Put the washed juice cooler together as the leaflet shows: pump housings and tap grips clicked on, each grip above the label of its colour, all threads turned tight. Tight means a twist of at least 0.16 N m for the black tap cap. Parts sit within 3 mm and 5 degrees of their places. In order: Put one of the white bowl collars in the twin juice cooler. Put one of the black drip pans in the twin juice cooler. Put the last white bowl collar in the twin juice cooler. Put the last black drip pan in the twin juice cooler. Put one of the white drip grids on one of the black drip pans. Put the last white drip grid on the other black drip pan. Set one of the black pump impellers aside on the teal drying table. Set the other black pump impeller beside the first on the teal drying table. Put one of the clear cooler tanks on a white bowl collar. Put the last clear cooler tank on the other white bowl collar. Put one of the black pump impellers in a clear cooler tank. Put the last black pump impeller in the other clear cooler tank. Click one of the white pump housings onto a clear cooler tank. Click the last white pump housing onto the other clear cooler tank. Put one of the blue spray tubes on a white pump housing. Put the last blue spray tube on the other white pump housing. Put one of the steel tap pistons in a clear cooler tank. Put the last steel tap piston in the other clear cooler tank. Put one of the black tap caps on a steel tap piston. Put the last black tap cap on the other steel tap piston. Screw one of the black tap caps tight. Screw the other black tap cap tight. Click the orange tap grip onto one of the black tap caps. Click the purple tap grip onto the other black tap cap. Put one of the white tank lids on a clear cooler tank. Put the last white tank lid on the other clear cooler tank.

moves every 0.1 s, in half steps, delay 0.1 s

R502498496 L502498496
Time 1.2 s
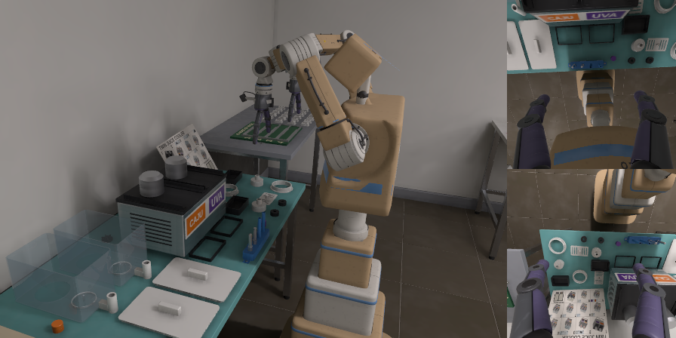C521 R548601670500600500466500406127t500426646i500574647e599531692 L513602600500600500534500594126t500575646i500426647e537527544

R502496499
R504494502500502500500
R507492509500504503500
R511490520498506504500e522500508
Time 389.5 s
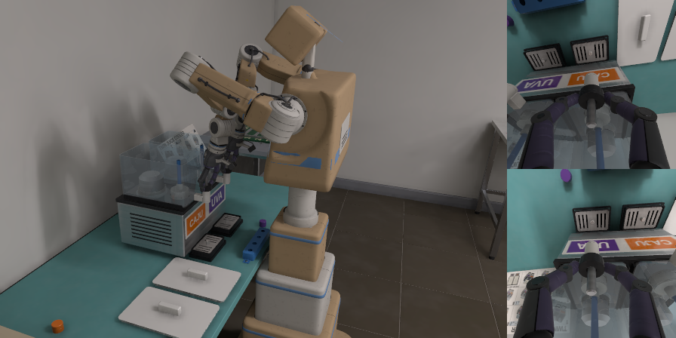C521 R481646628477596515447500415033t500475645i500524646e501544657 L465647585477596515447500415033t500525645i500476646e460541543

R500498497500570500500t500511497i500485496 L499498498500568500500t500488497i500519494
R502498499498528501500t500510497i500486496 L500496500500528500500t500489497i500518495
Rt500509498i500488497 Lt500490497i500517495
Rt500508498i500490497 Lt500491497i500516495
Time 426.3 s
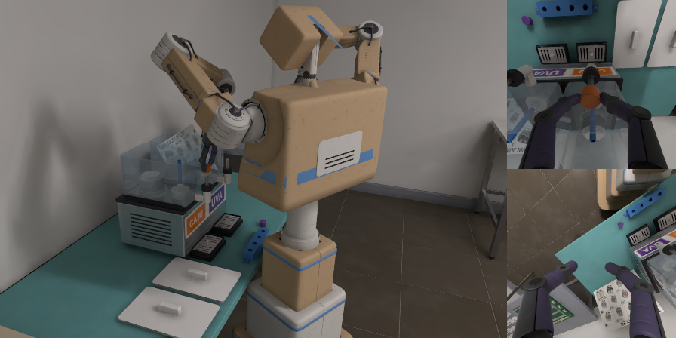C521 R554595664495600507418500443042t500470646i500529647e610520647 L465628585482598507467501406022t500518645i500479646e447529548

L500516497
L500516497
L502518496
L500518497
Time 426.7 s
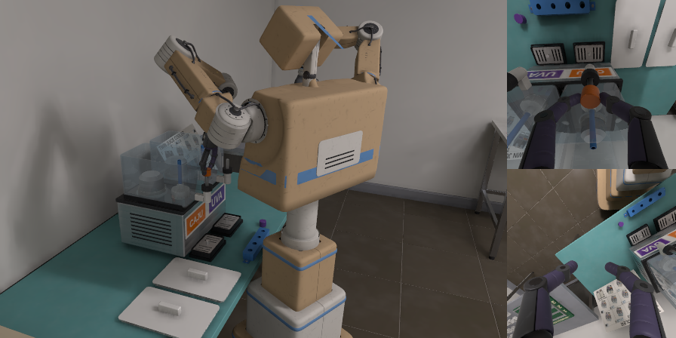C521 R554595664495600507418500443042t500470646i500529647e610520647 L465632585480598505467498406022t500518645i500479646e448532551

L500510497
hold
hold
hold
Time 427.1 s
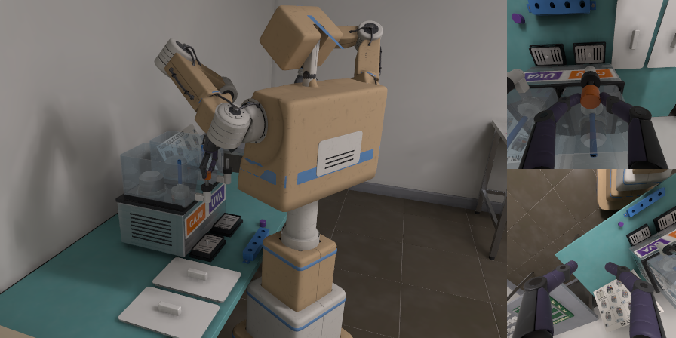C521 R554595664495600507418500443042t500470646i500529647e610520647 L466635585480598505467498406022t500518645i500479646e448534552

L496506498
L493514498
L492518499
L492522499t500472487
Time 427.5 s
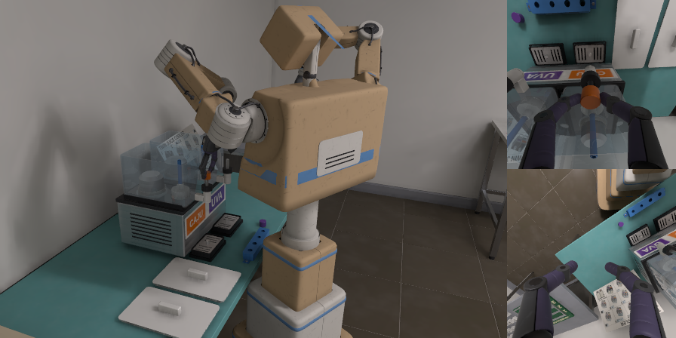C521 R554595663495600507418500443042t500470646i500529647e610520647 L465635585480598506467499406022t500518645i500480645e448534552

L492522499t500470485i500542476
L490520497
hold
hold
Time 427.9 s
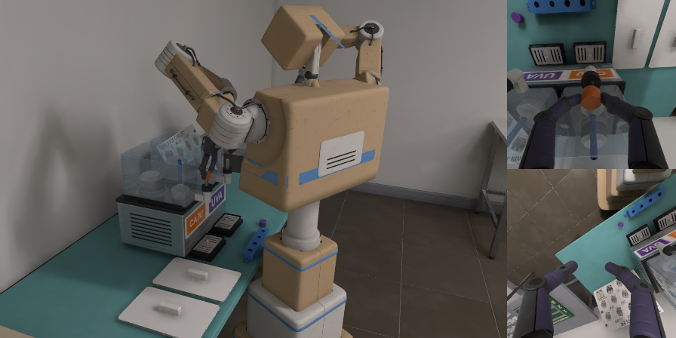C521 R554595663495600507418500443042t500470646i500529647e609520647 L465636585480598506467499406022t500519644i500480644e447535552

hold
L498510497
L501502494
L502496496
L503488495
